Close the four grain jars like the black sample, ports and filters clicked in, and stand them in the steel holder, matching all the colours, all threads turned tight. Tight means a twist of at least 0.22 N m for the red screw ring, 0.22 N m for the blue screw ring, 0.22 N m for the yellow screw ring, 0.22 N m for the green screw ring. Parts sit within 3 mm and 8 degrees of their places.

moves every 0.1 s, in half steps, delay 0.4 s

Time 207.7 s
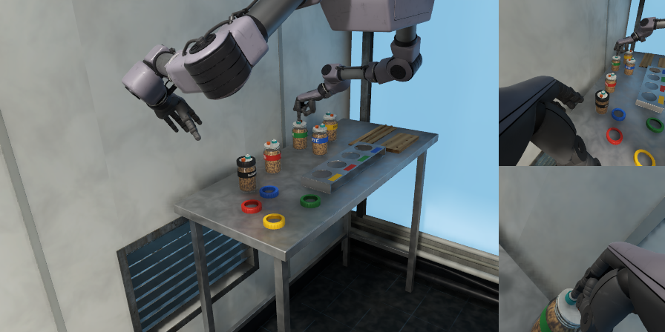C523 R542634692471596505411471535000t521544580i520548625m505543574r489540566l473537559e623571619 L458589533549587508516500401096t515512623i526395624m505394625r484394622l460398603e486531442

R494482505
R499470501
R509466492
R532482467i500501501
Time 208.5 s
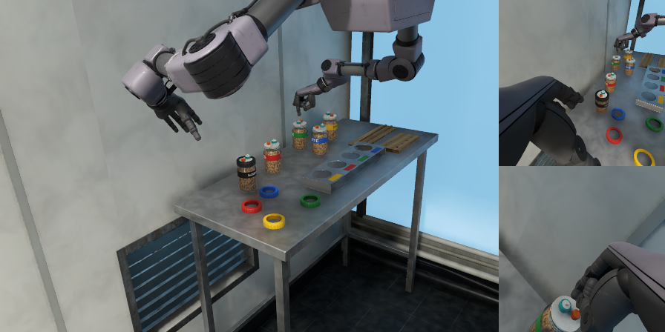C523 R544628690473596504410473535000t521544580i520547624m505543574r489540566l473537559e628571618 L458589533549587508516500401096t515512623i526395624m505394625r484394622l460398603e486531442

R529514470
R515508486
R506504495
R501502499
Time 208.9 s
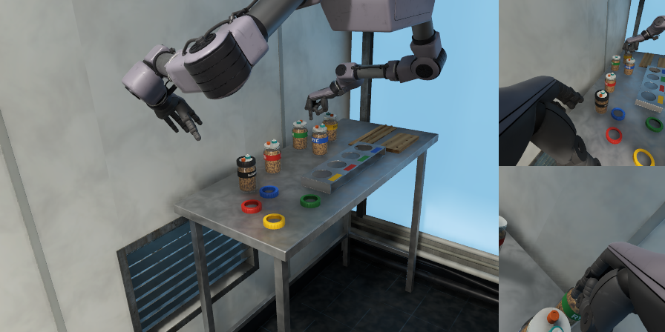C523 R556632678473596504410473535000t521544580i520547625m505543574r489540566l473537559e642569610 L459589532549587507516500401096t515512623i526395624m505394625r484394622l460398603e486531442

hold
hold
R501504499
R506514495
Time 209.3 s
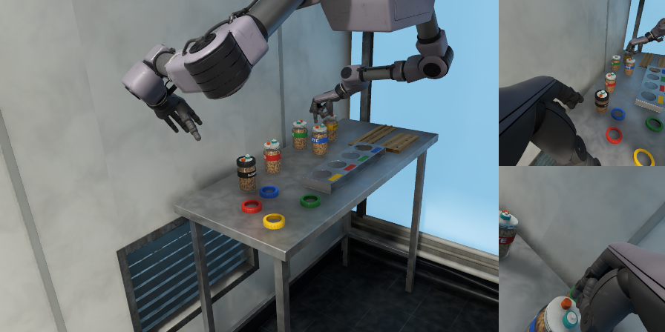C523 R558633676473596504410473535000t521544580i520547625m505543574r489540566l473537559e644568609 L458589532549587508516500401096t515512623i526395624m505394625r484394622l460398603e486531442

R507518493
R506516492
R506514495
R507516493i500499500
R509520492
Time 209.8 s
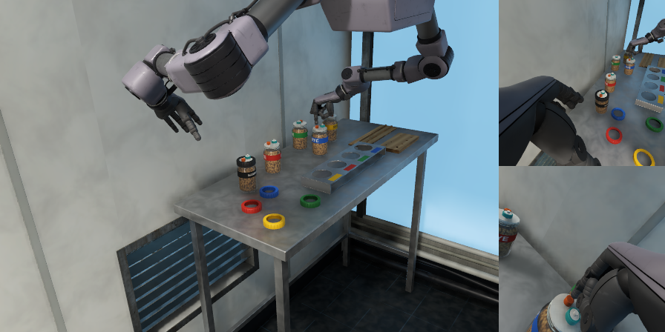C523 R559635675473596504410473535000t521544580i520547625m505543574r489540566l473537559e644568608 L458589532549587508516500401096t515512623i526395624m505394625r484394622l460398603e486531442

R509524489
R510528488
R512532486i500499500
R515538483
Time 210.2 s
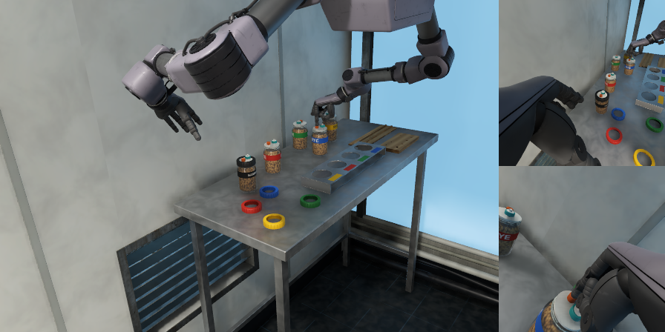C523 R559636675471596505411472535000t521544580i520548625m505543574r489540566l473537559e645568608 L458589533549587508516500401096t515512623i526395624m505394625r484394622l460398603e486531442

R516542482
R515544481i500497499
R513546482i500495498
hold
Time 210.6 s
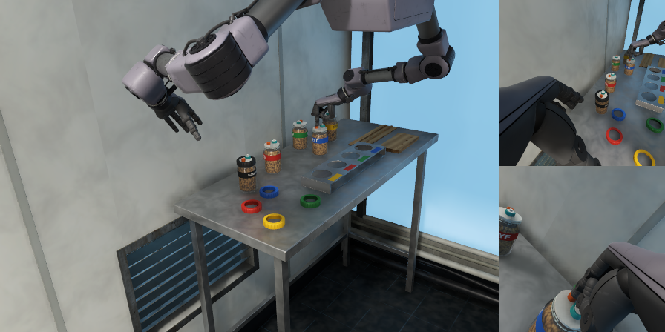C523 R559636674470595505411470535000t521544580i521550625m505543574r489540566l473537559e645568607 L458589533549587508516500401096t515512623i526395624m505394625r484394622l460398603e486531442

Ri499493497
Ri500495498
Ri499494498
Ri499492497
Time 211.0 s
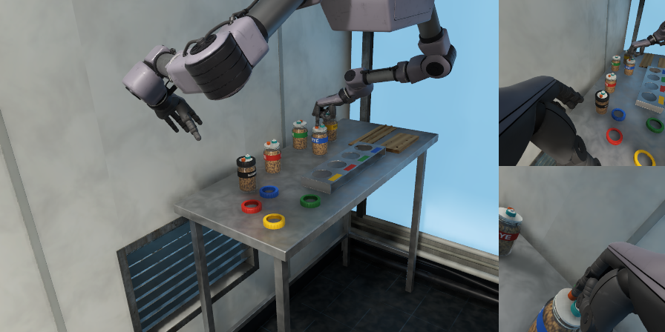C523 R560636674469595506411469535000t521544580i521552626m505543574r489540566l473537559e646567607 L458589533549587508516500401096t515512623i526395624m505394625r484394622l460398603e486531442

R509540486
R502528493
R496512498i499491497
R494496503i499491497
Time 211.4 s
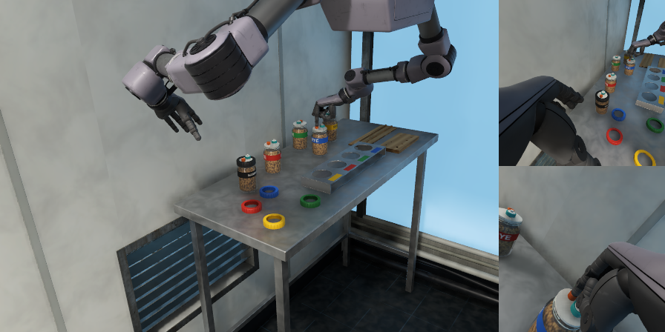C523 R560636674469595506411469534000t521544580i521552626m505543574r489540566l473537559e646567607 L458589533549587508516500401096t515512623i526395624m505394625r484394622l460398603e486531442

R500482506i499491496
R507468507i500496498
R518466508i500502501
R524472508i500506503
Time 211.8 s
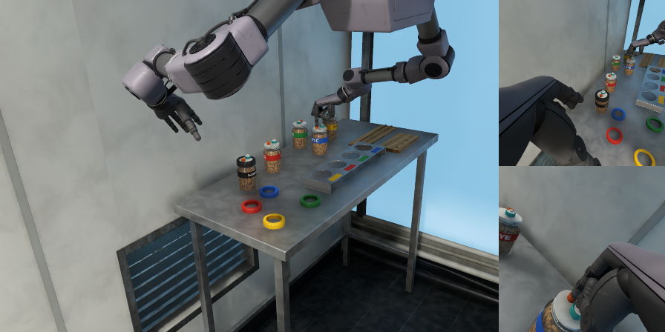C523 R559635674472596504411472535000t521544580i520545624m505543574r489540566l473537559e645568608 L458589532549587508516500401096t515512623i526395624m505394625r484394622l460398603e486531442

R520488506500498500500
R510510502i500502501
R501518499
R499514499
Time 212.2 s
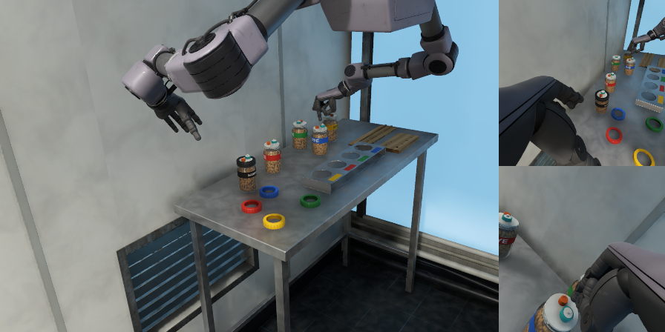C523 R562629676473596504410473535000t521544580i520545624m505543574r489540566l473537559e650564611 L458589532549587508516500401096t515512623i526395624m505394625r484394622l460398603e486531442

R501506501
hold
hold
hold
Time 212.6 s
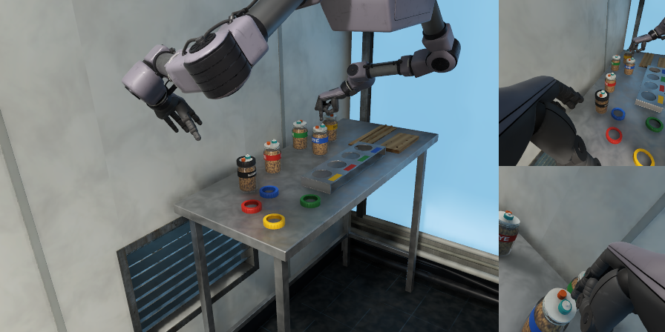C523 R563631676472596504410473534000t521544580i520547624m505543574r489540566l473537559e650564611 L458589532549587508516500401096t515512623i526395624m505394625r484394622l460398603e486531442

R503506497
R507512496
R509516495
R507516493
R504514493
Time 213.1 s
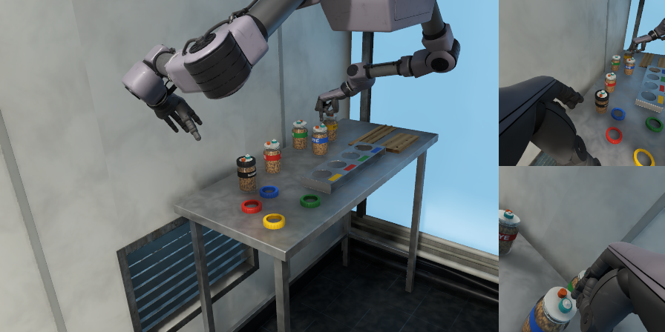C523 R563632676473596504410473534000t521544580i520547624m505543574r489540566l473537559e650564611 L458589532549587508516500401096t515512623i526395624m505394625r484394622l460398603e486531442

R504514493
R507518493
R510522490
R510526488
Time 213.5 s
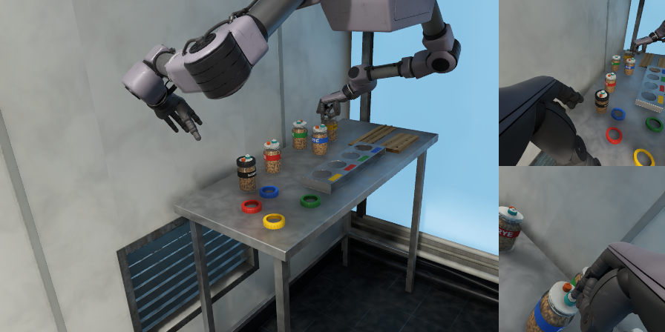C523 R565634675472596504410473534000t521544580i520547625m505543574r489540566l473537559e651564610 L458589532549587508516500401096t515512623i526395624m505394625r484394622l460398603e486531442

R510530488
R512532486
R512532486
hold
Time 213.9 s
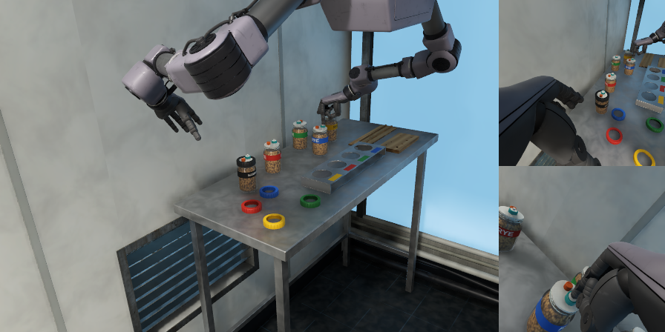C523 R565634675471596504410472534000t521544580i520548625m505543574r489540566l473537559e651564610 L458589533549587508516500401096t515512623i526395624m505394625r484394622l460398603e486531442

hold
R500506497i500497499
R499506499
R493496504
R493482504i500497499
